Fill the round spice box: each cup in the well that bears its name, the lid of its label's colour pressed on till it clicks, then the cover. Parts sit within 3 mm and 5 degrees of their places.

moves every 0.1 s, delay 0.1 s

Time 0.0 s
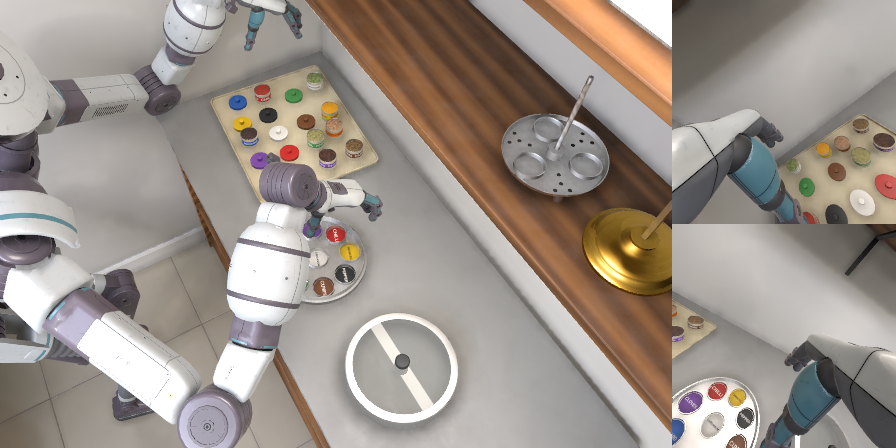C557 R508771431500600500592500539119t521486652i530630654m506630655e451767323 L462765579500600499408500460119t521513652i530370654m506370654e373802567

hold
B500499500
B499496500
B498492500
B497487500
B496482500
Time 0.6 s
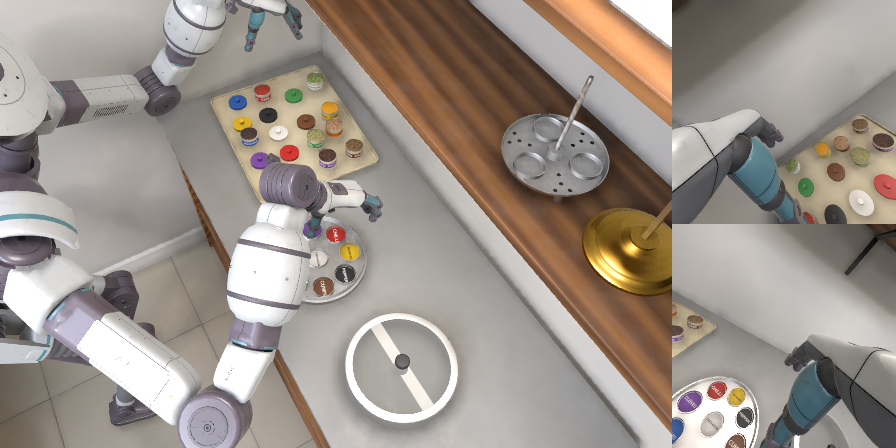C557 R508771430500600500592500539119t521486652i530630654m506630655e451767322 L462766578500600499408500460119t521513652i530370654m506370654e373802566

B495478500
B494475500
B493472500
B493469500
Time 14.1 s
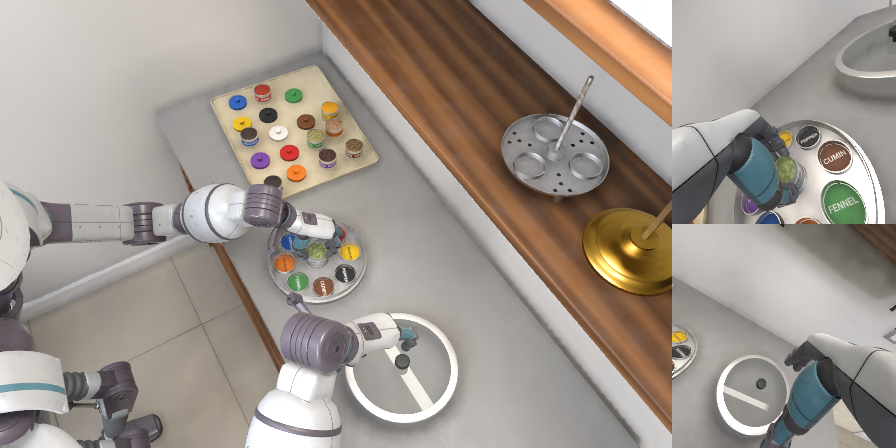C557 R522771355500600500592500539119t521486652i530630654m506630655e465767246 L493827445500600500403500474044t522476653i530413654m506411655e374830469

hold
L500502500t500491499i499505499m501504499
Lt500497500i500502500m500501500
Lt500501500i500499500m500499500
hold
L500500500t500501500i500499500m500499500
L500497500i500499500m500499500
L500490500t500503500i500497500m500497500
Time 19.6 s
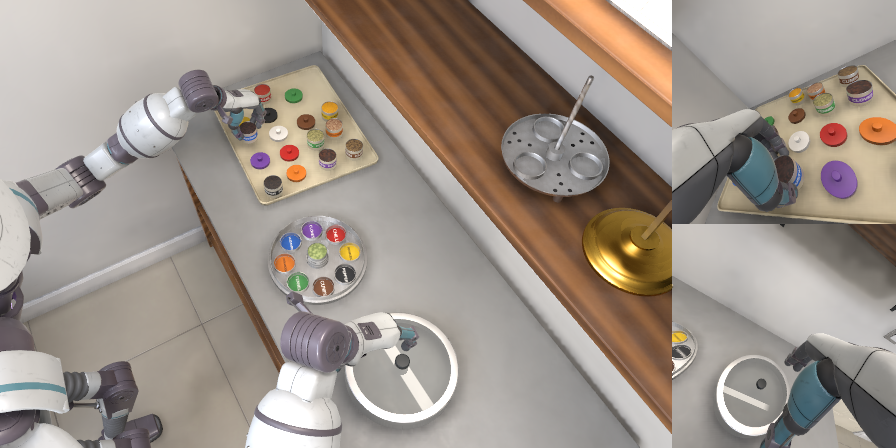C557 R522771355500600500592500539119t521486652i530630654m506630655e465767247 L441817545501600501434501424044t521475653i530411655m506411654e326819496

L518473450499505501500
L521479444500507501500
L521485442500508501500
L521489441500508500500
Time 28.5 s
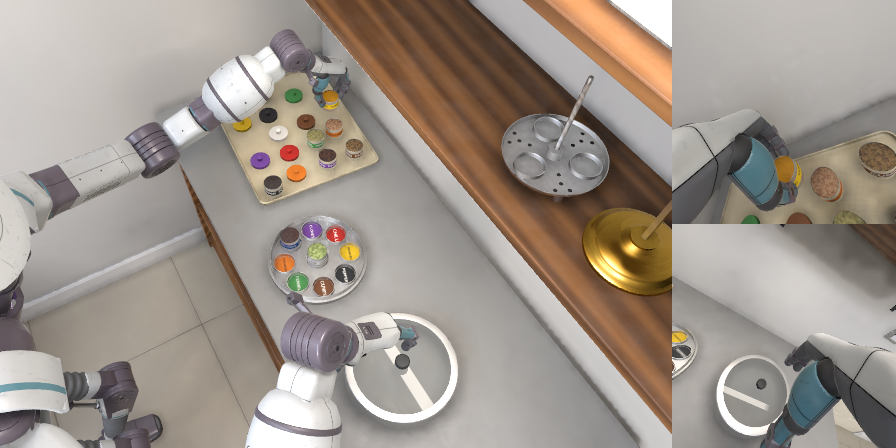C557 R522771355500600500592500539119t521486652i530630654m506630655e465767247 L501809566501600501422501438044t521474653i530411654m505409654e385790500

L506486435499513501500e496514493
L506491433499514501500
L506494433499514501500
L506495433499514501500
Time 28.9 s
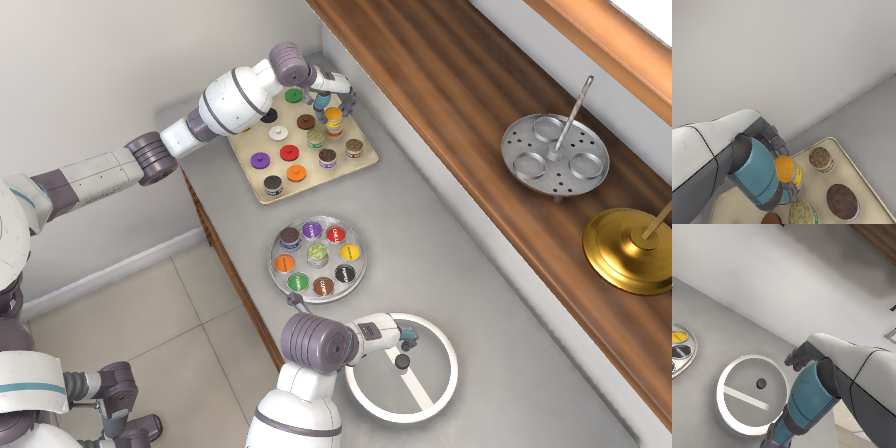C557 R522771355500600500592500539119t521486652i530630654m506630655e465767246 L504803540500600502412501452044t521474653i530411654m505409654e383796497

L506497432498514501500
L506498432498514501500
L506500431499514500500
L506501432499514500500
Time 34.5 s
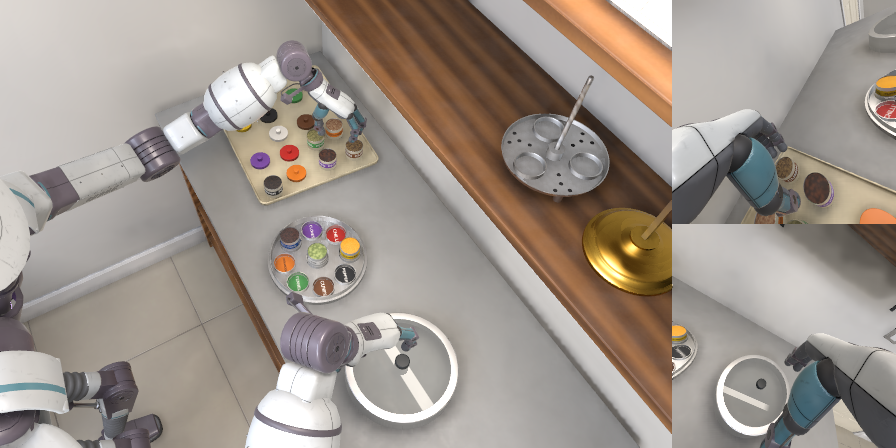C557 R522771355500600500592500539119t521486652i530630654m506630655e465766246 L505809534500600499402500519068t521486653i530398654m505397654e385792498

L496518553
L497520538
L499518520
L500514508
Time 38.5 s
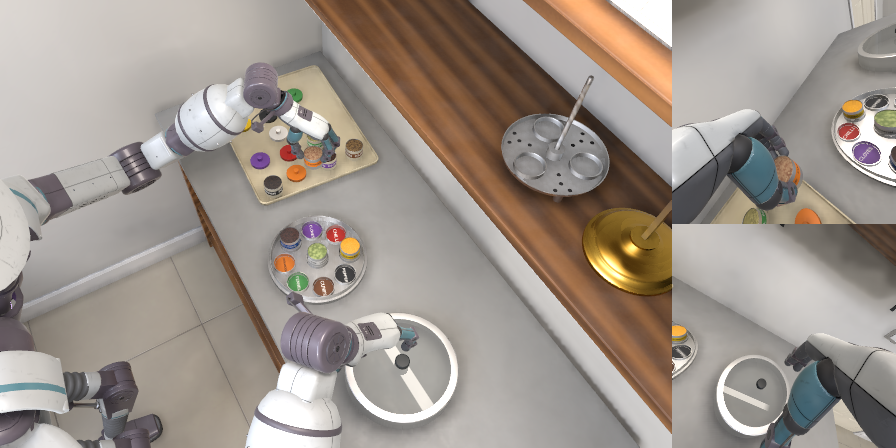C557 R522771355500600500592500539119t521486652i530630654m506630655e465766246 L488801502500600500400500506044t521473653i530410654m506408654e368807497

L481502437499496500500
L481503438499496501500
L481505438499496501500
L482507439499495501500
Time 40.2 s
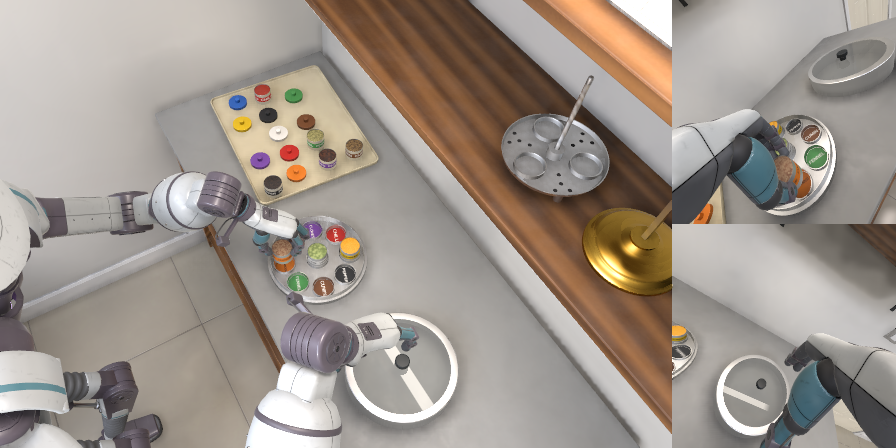C557 R522771355500600500592500539119t521486652i530630654m506630655e465766246 L471814439500600500401500490044t521473653i530410654m506408654e363829477

L500506500
L501514500
L501521500
L500522501
L500519501
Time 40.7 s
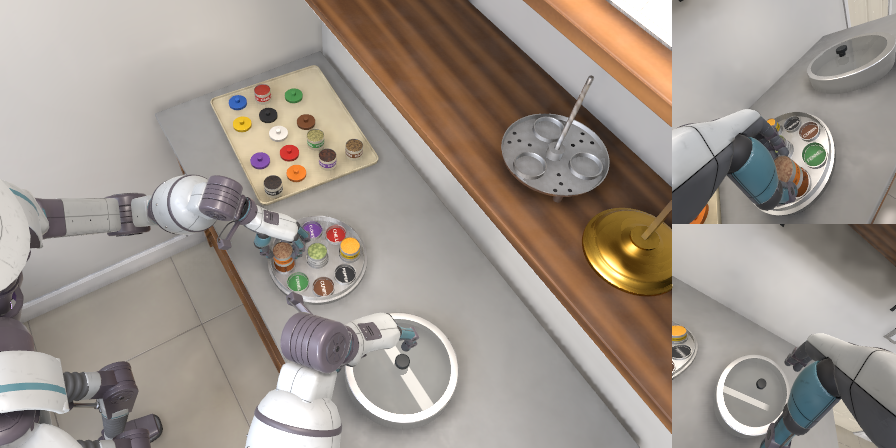C557 R522771355500600500592500539119t521486652i530630654m506630655e465766246 L471819439500600500401500490044t521473653i530410654m506408654e361830476

L500515500
L500511500
L500509500
Lt502489498
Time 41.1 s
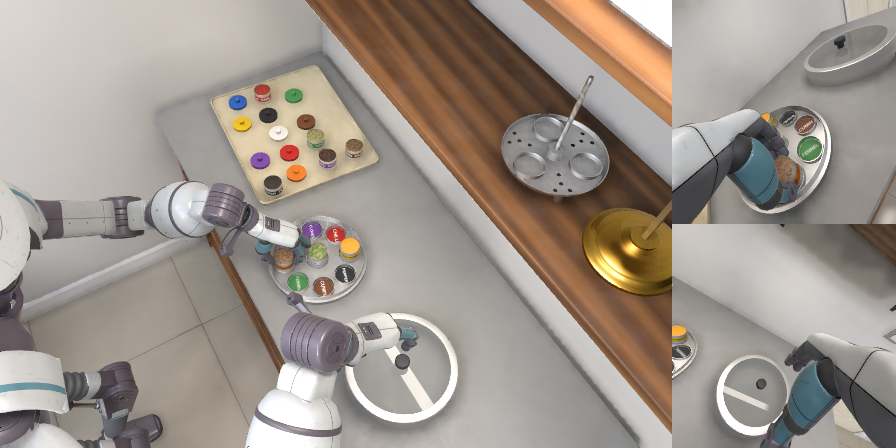C557 R522771355500600500592500539119t521486652i530630654m506630655e465766246 L471826439500600500401500490044t521473653i530410654m506408654e357832475

hold
hold
L500502500t501492499i500505499m500504499
Lt500497500i500502500m500501500
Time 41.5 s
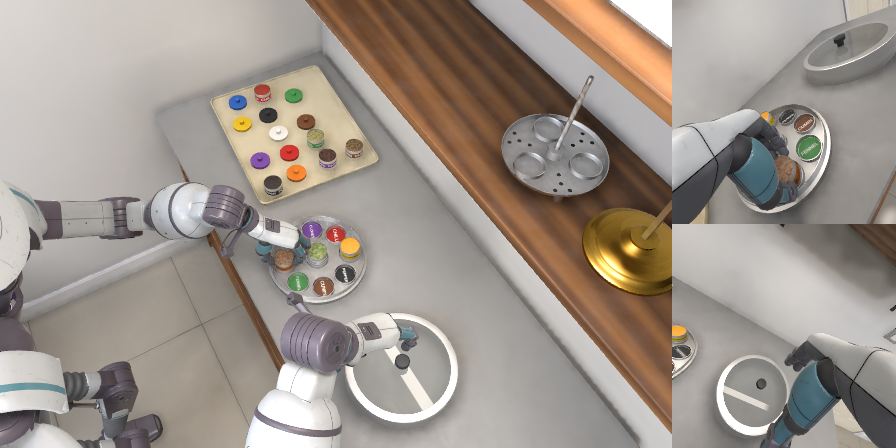C557 R522771355500600500592500539119t521486652i530630654m506630655e465766246 L471827439500600500401500490044t522473653i530410654m505408654e356833475

Lt500501500i500499500m500499500
hold
L500500500t500501500i500499500m500499500
L500497500t500501500i500499500m500499500
L500490500t500503500i500497500m500497500
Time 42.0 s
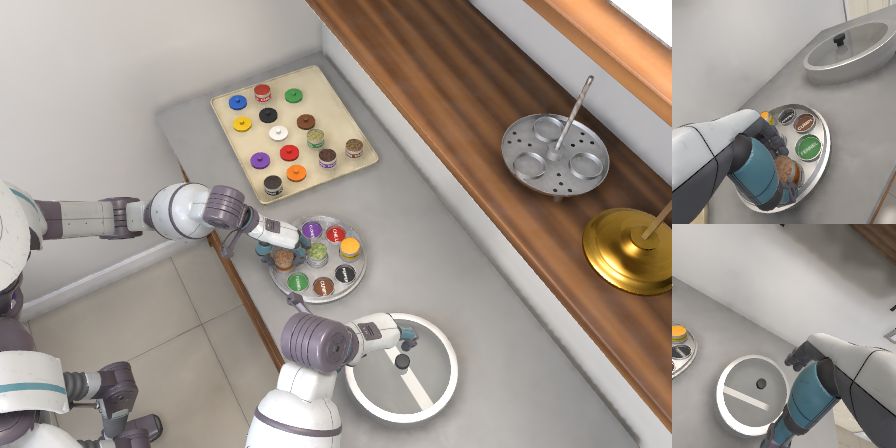C557 R522771355500600500592500539119t521486652i530630654m506630655e465767246 L471827439500600500401500490047t522475653i530409654m505406654e356833475

L500484501t500508500i500493500m500494500
L501474506t500511500i500490500m500491500
L503467515500499500500
L507467534500497500500m500497500
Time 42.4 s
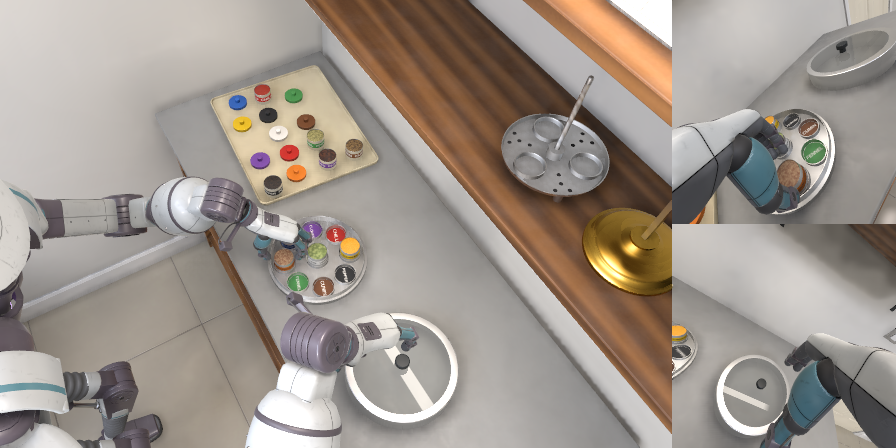C557 R522771355500600500592500539119t521486652i530630654m506630655e465766247 L471819441500600500401500489064t522484653i530400654m505399654e359831476

L511474552500495501500
L513482564500492501500
L514486567500490500500
L514491568501489500500
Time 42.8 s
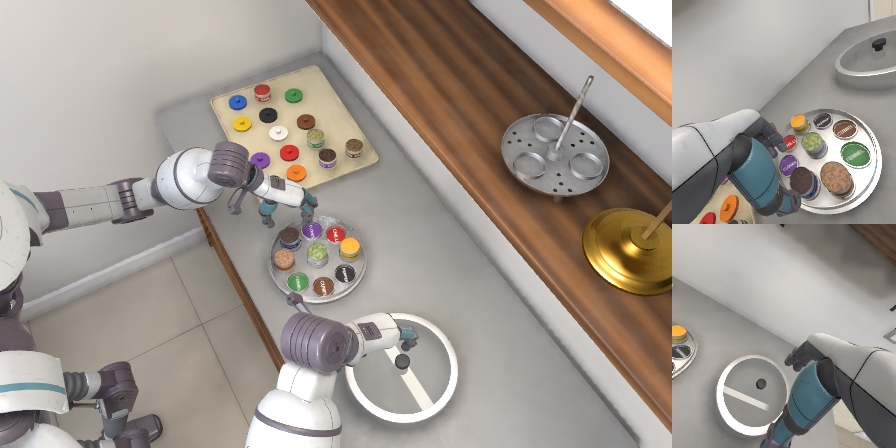C557 R522771355500600500592500539119t521486652i530630654m506630655e465766246 L475809462499600499402499481068t522487653i530398654m505398654e363824483

L514493567501489500500
L513496568501488500500
L514498568501488499500
L514501568501488499500
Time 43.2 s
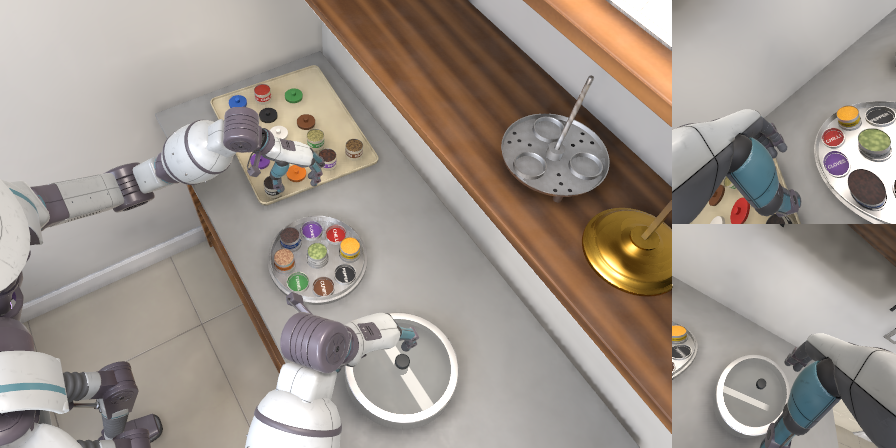C557 R522771355500600500592500539119t521486652i530630654m506630655e465766246 L480807489499600499406499466069t522487653i530398654m505398654e363818490

L514502568501488499500
L514504568501488499500
L514507568501488499500
L514511568501488499500
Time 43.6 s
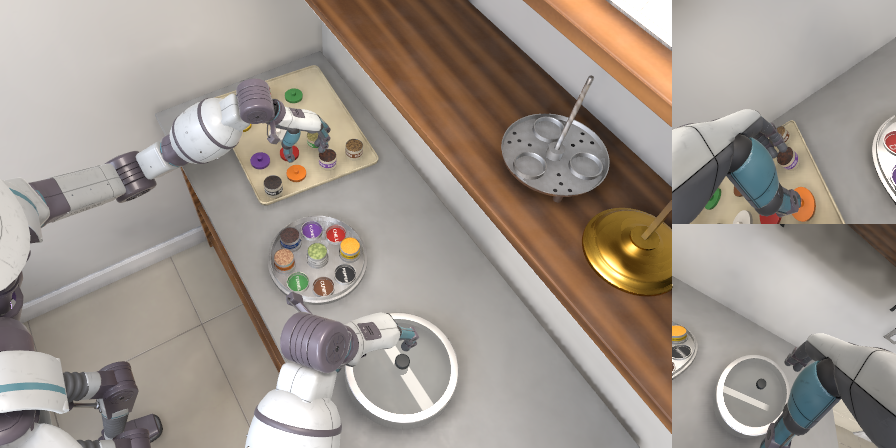C557 R522771355500600500592500539119t521486652i530630654m506630655e465766246 L485808517499600499413499451069t522487653i530398654m505398654e365812495

L514515565501489499500
L511519552502490500500
L508521537502491500500
L504519519502494499500
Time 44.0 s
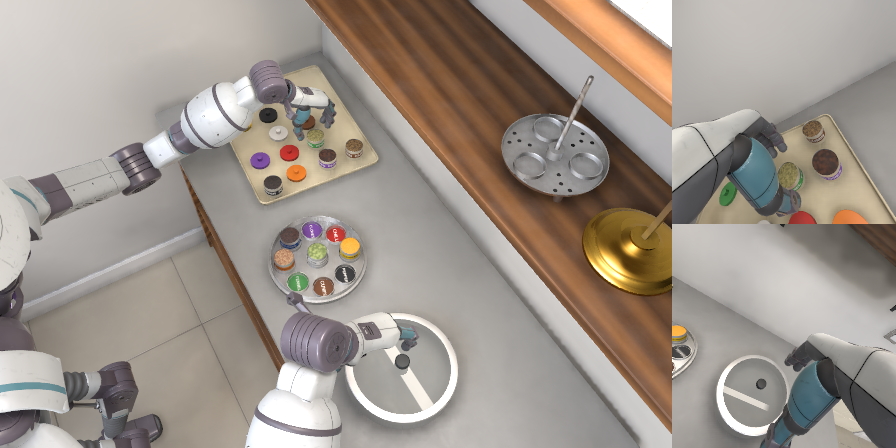C557 R522771355500600500592500539119t521486652i530630654m506630655e465766246 L489814541499600499421498439069t522487653i530398654m505398654e369807497

L502515508502496499500
L501510501
L501507500
hold
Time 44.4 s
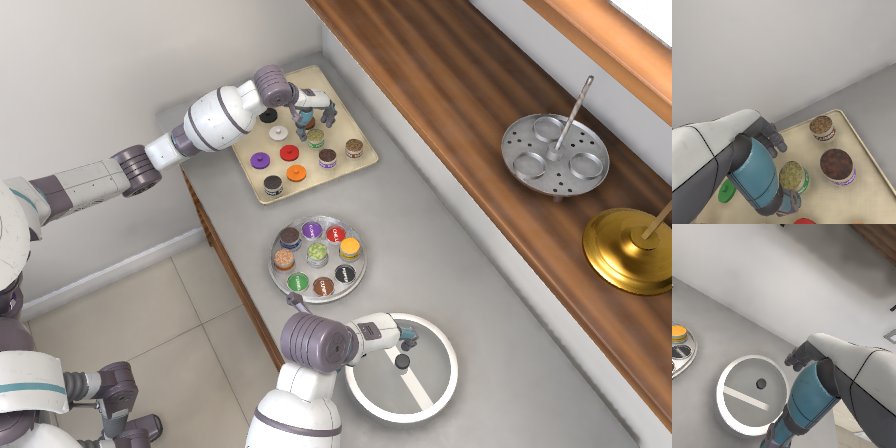C557 R522771355500600500592500539119t521486652i530630654m506630655e465766246 L490819544500600500424500435069t522487653i530398654m505398654e369808496

hold
hold
L500509499t500497500i500502500m500502500
L501516499t500493500i500505500m500505500
L501519499t500490500i500509500m500508500
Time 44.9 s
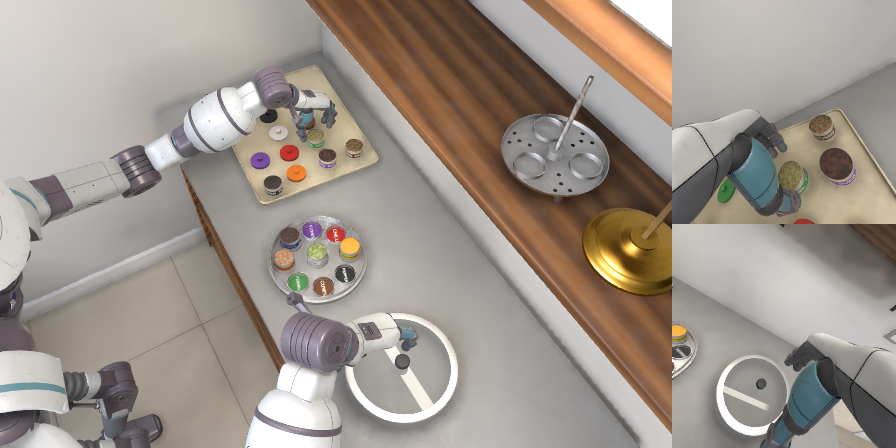C557 R522771355500600500592500539119t521486652i530630654m506630655e465766246 L490820544500600500424500435068t522486653i530398654m505398654e369808496

L501514500t500489500i500510500m500510500
L500509500t500490500i500511500m500511500
L500504500t500501500i500501500m501500500
Lt500499500i500501500m500499500
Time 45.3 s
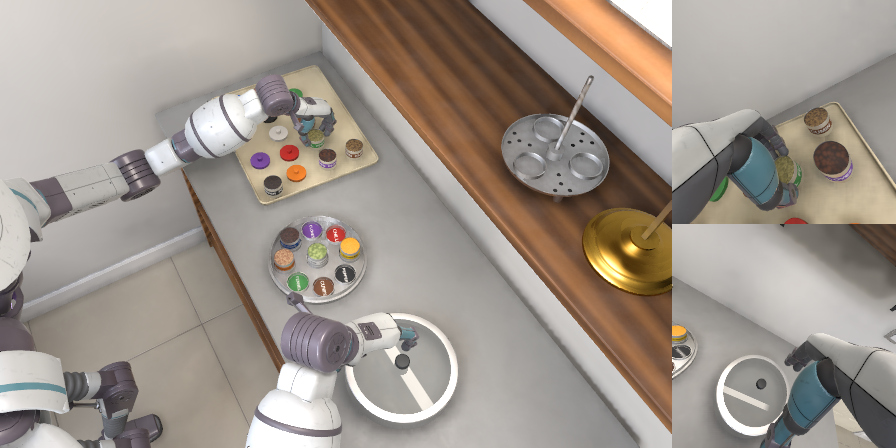C557 R522771355500600500592500539119t521486652i530630654m506630655e465766246 L490827544500600500424500435046t522475653i530409655m505409655e368810495

Lt500493499i500502499m500500499
Lt500488498i500508499m500505499
hold
Lt501490498i499508499m500505499
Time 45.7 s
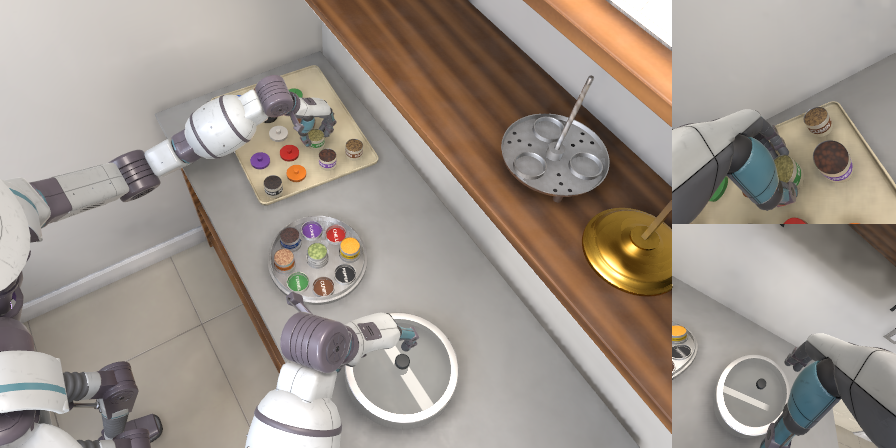C557 R522771355500600500592500539119t521486652i530630654m506630655e465766246 L490827544500600500424500435044t522474653i530410654m506408654e368811495

Lt501490498m500505499
hold
L500496500
L500490500e500494505
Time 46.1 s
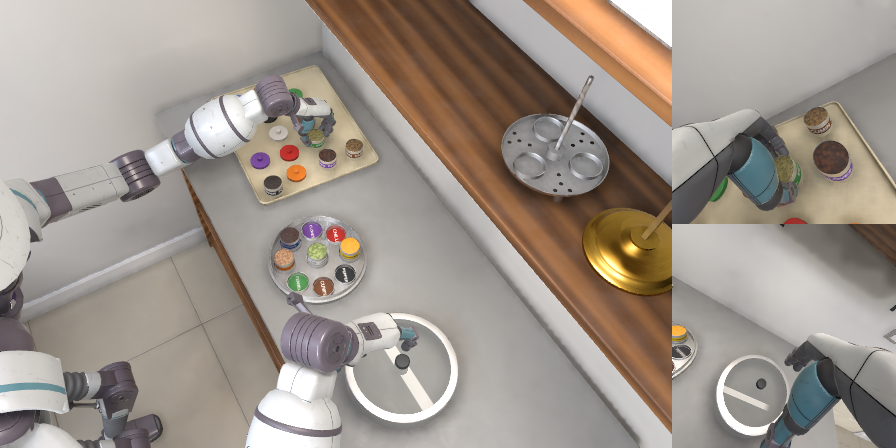C557 R522771355500600500592500539119t521486652i530630654m506630655e465766246 L490827544500600500424500435044t522474653i530411654m505409654e368811495

L500478500
L500466500
L499458490499501500500
L497459473499502500500
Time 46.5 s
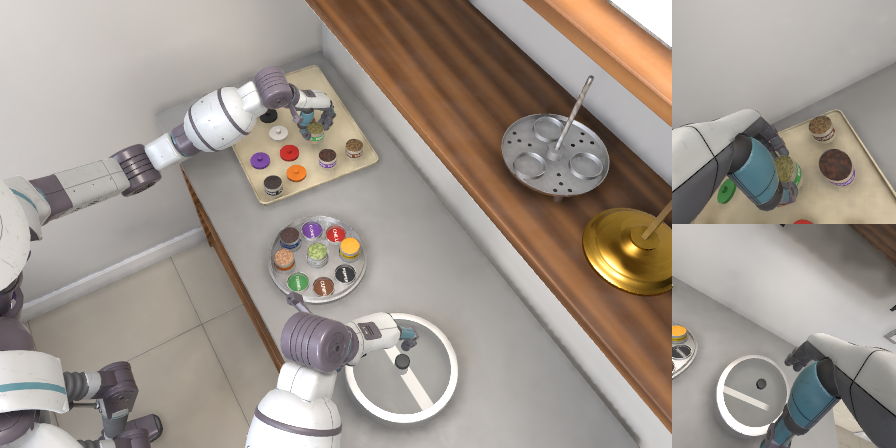C557 R522771355500600500592500539119t521486652i530630654m506630655e465766246 L490817544500600501424500435044t522474653i530411654m505409654e369807497

L495466455500505500500
L494476444500507500500
L493485438500509501500
L494491436499509501500
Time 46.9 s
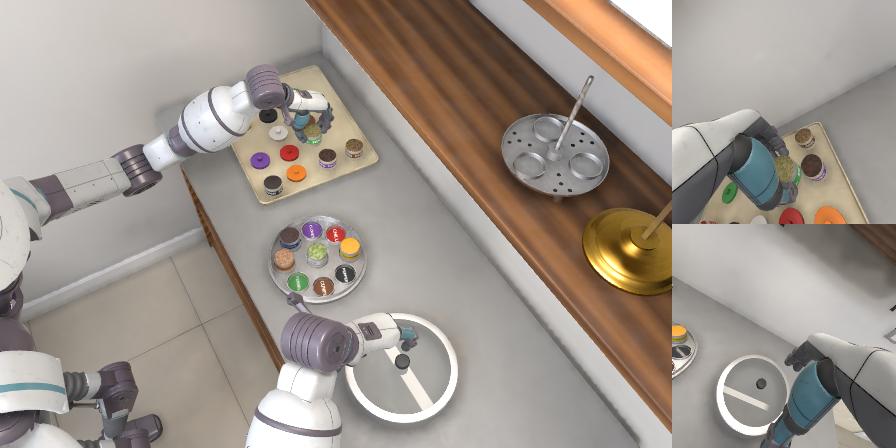C557 R522771355500600500592500539119t521486652i530630654m506630655e465766246 L489804526501600501420501441044t522474653i529411654m505409654e370807497

L494494436499509501500
L494495436499509501500
L493496436499509501500
L493498435499510501500
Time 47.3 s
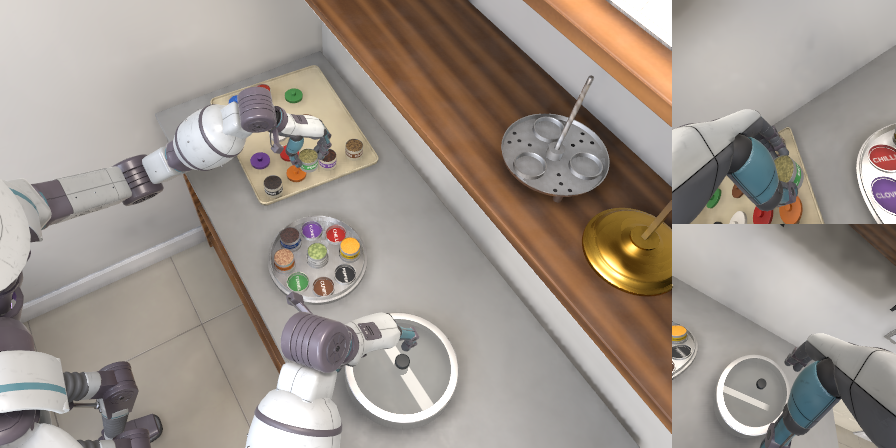C557 R522771355500600500592500539119t521486652i530630654m506630655e465766247 L487801501500600501413501451044t522474653i529411654m505409654e370812492

L494500435499510501500
L494500435499509500500
L494502435499509501500e509510484
L494503435499509501500e509509484
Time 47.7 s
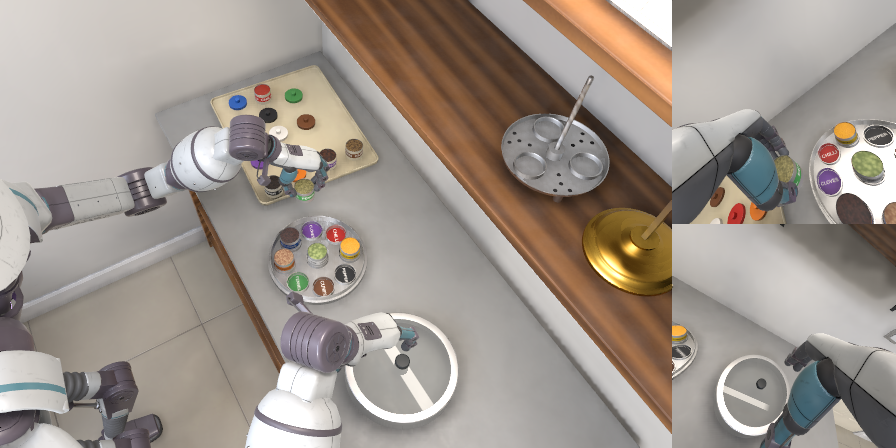C557 R522771355500600500592500539119t521486652i530630654m506630655e465766247 L485801475501600500407501463044t522474653i529411654m505409654e373817486

L494505436500509501500e510510482
L493507436499510500500
L493510436499510500500t500489498
L494512437499509501500
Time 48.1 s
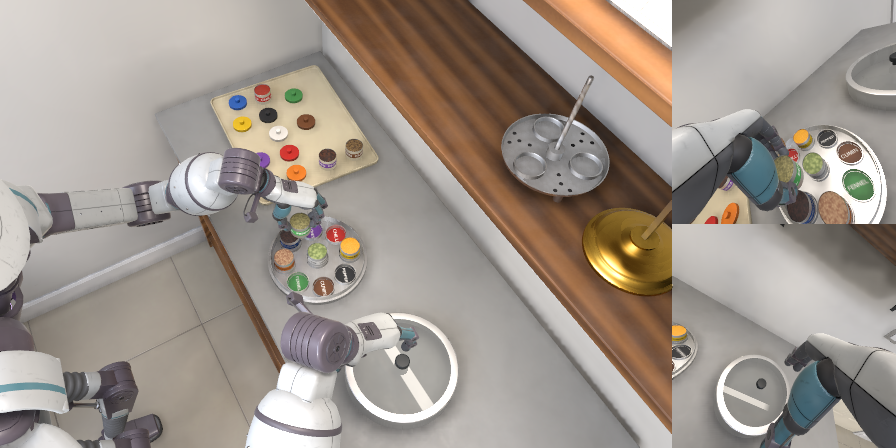C557 R522771355500600500592500539119t521486652i530630654m506630655e465766247 L483803449501600500403501475044t522474653i529411654m505409654e376821479

L495515444500508501500
L496518456499508500500
L497519471499506500500
L498517486499504500500
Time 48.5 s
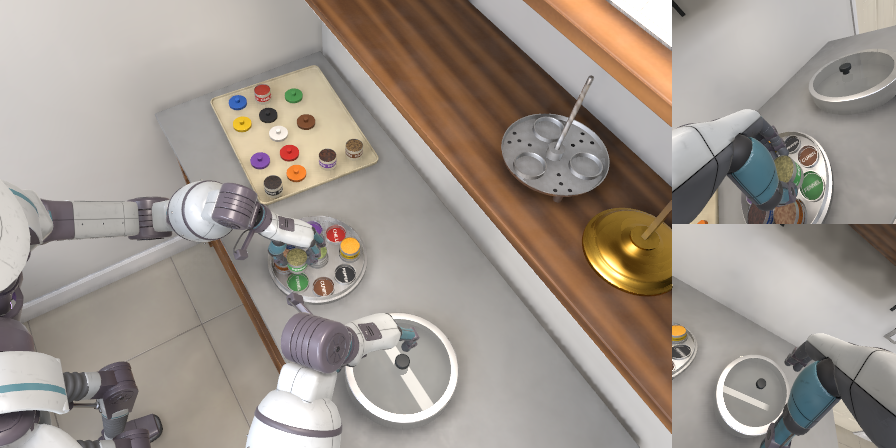C557 R522771355500600500592500539119t521486652i530630654m506630655e465766247 L481810428500600500401500486043t522474653i530411654m505409654e379826470

L499512495
L500508500
hold
L500501501
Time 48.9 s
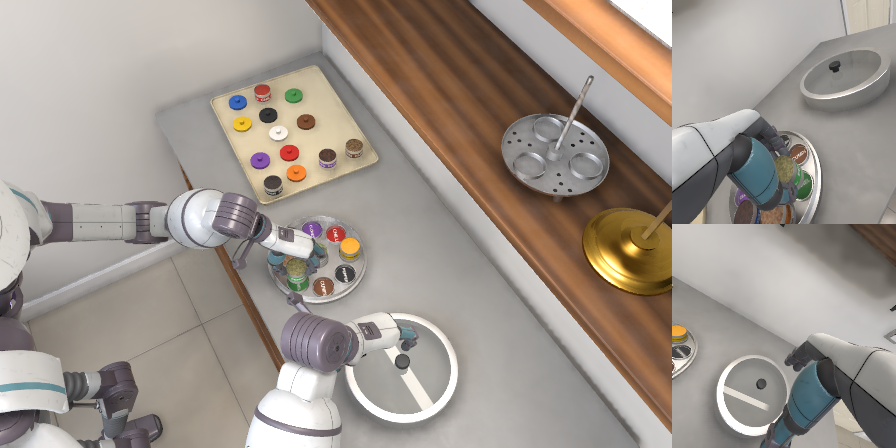C557 R522771355500600500592500539119t521486652i530630654m506630655e465766247 L481814426500600500401500488043t522474653i529411654m505409654e376829469

L500500500
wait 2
L500506501
L499514501
L499520501
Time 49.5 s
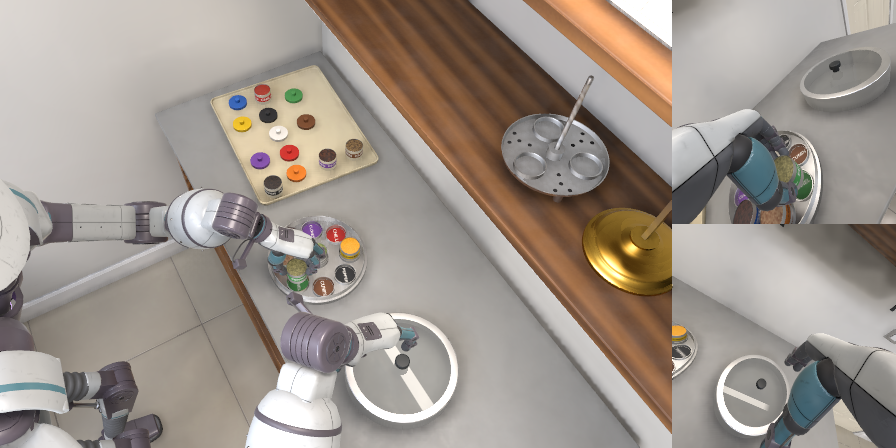C557 R522771355500600500592500539119t521486652i530630654m506630655e465766246 L481815426500600500401500488043t522474653i529411654m505409654e376829469

L499521500500501500500
L500519499
L500516499
L500512500
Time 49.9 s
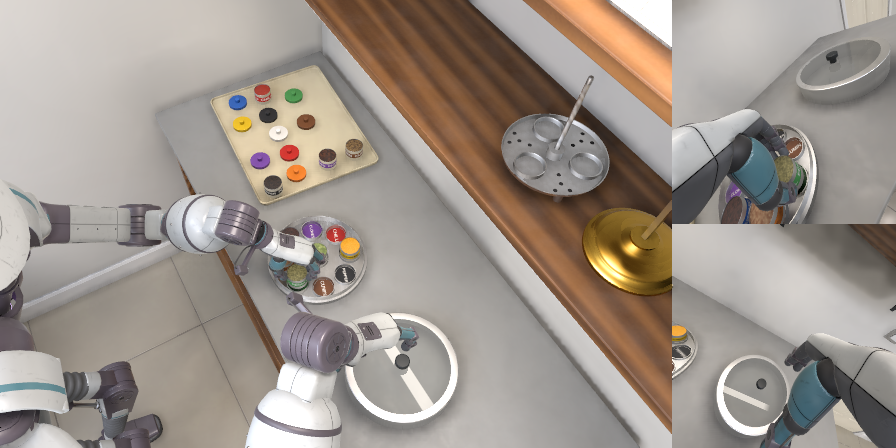C557 R522771355500600500592500539119t521486652i530630654m506630655e465766246 L481823426500600500401500489043t522474653i529411654m505409654e371832468

L499509500
hold
L500502500
hold
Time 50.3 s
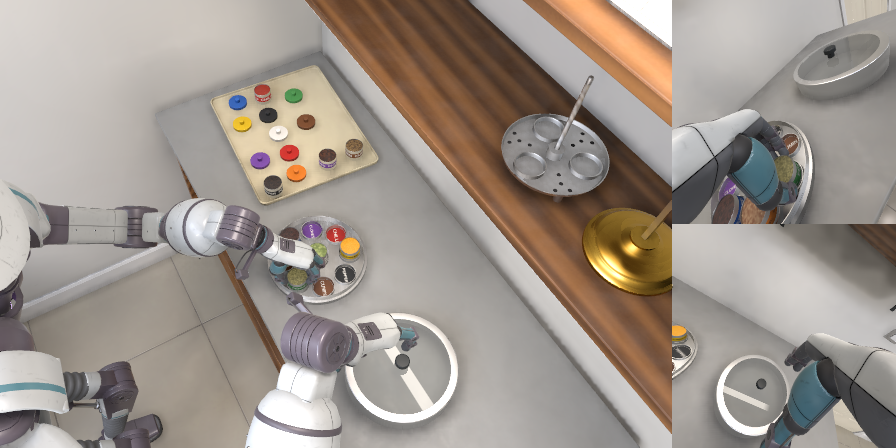C557 R522771355500600500592500539119t521486652i530630654m506630655e465766246 L481827426500600500401500489043t522474653i529411654m505409654e368833468

hold
Lt499492499i500506499m500503499
L500501500t500497500i500502500m500501500
Lt500501500i500499500m500499500
hold
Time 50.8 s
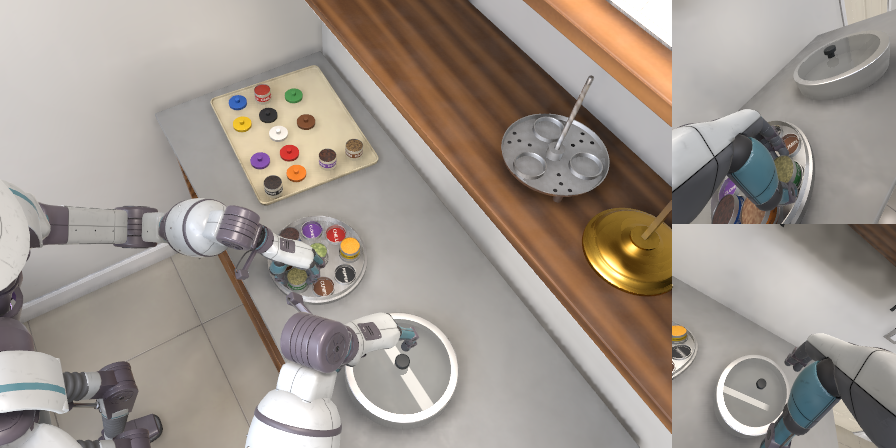C557 R522771355500600500592500539119t521486652i530630654m506630655e465766246 L481827426500600500401500489044t521475653i530411654m505409654e368833468

L500499500t500501500i500499500m500499500
L500497500i500499500m500499500
L500491500t500503500i500497500m500497500
L501484501t500507500i500492500m500493500
L502474506t500510500i500490500m500491500
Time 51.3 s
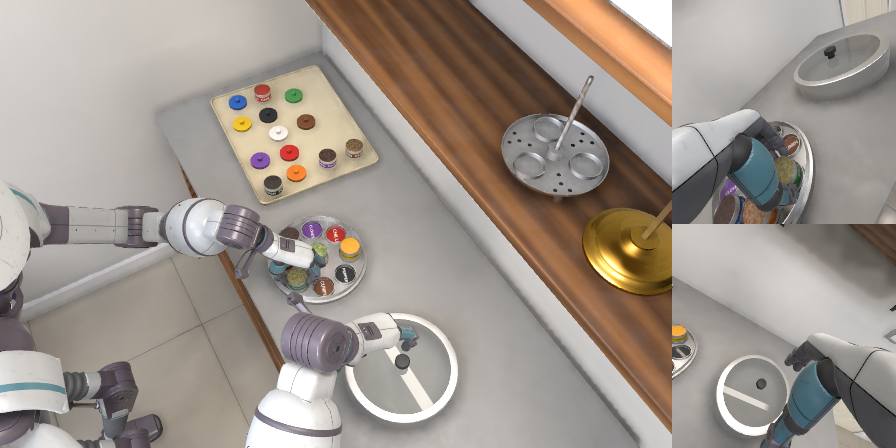C557 R522771355500600500592500539119t521486652i530630654m506630655e465766246 L481826426500600500401500489049t521477653i530408655m505407654e369833468

L505467514500499500500i500491500m501492500
L512468531500497500500i500495500
L519474548500495500500e513479521
L522482559500492501500
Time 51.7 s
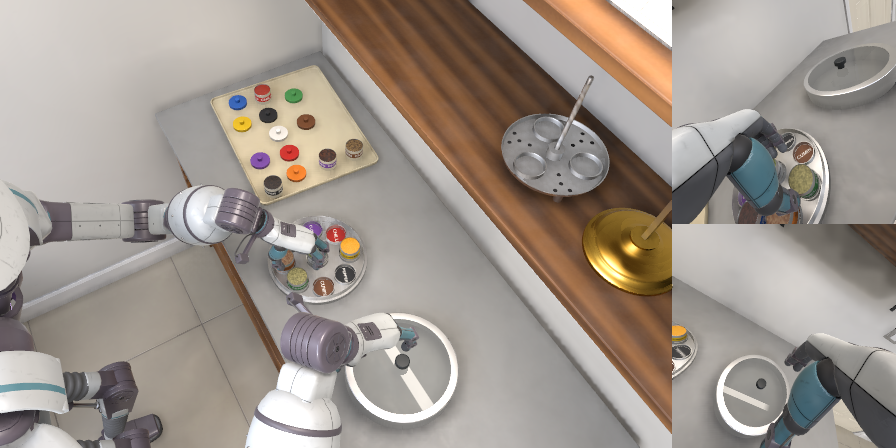C557 R522771355500600500592500539119t521486652i530630654m506630655e465766246 L483814432501600500401501488068t521486653i530398655m506398654e375828471

L522487562500489500500
L523491561500487500500
L523493562501487500500
L524495562501487500500
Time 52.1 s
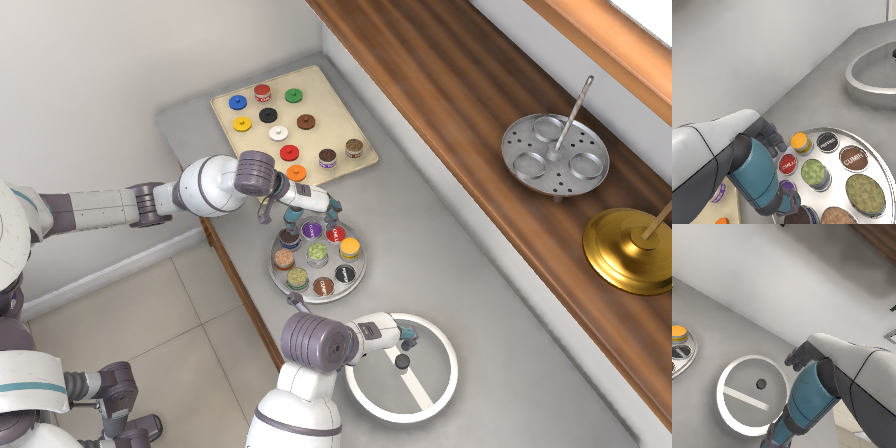C557 R522771355500600500592500539119t521486652i530630654m506630655e465767247 L491808456500600499403499474069t521486653i530397655m506397654e378820479

L524497562501487499500
L523499562500487499500
L523500562501487499500
L523501562501487499500
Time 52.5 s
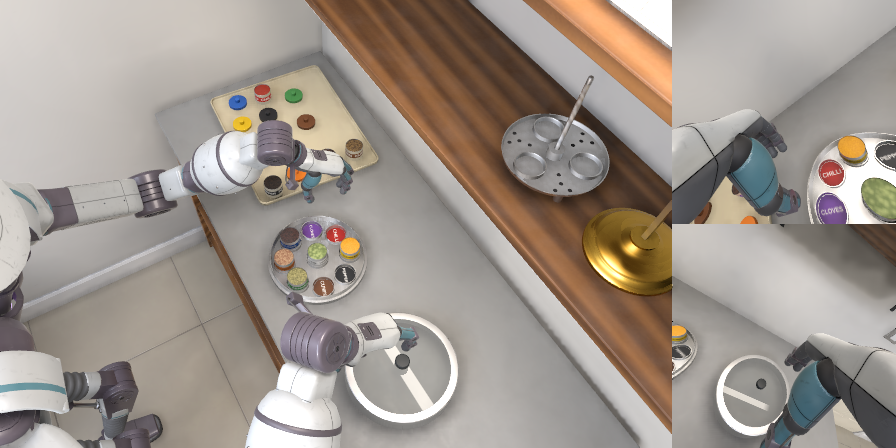C557 R522771355500600500592500539119t521486652i530630654m506630655e465767246 L500807481499600499409499458069t521486653i530397655m506397654e382814483

L524503562501487499500
L524505562501487499500
L524508562502487499500
L523511562502487499500
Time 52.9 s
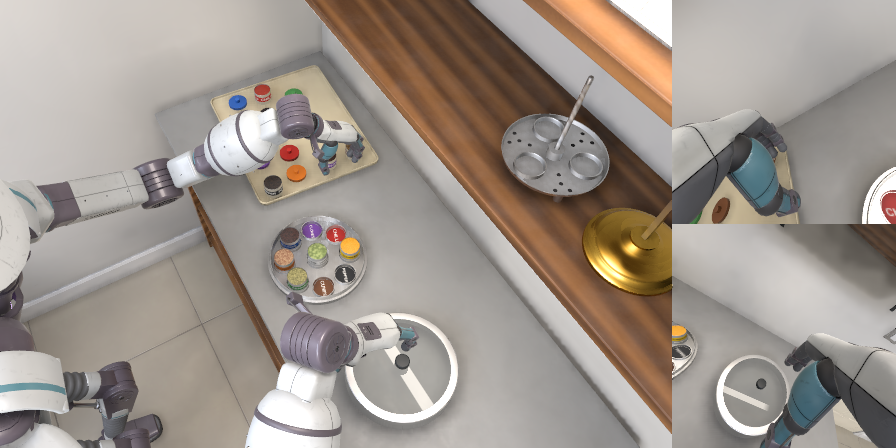C557 R522771355500600500592500539119t521486652i530630654m506630655e465767247 L509808506499600498418498442069t521486653i530397655m506397654e387807486

L522515559502488499500e515480505
L518518548501489499500
L513520535502490499500
L508518519502493499500
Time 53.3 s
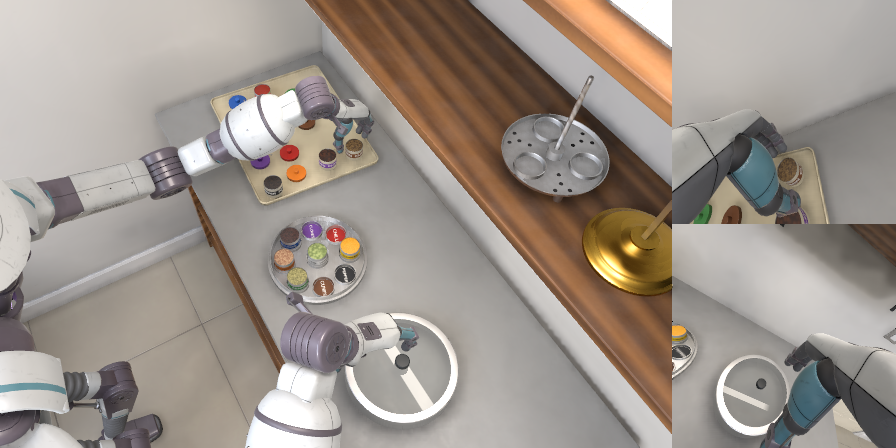C557 R522771355500600500592500539119t521486652i530630654m506630655e465767247 L517813530499600498429498429069t521486653i530397655m506397654e394798488

L504515508502495499500
L502510502
L500507500
hold
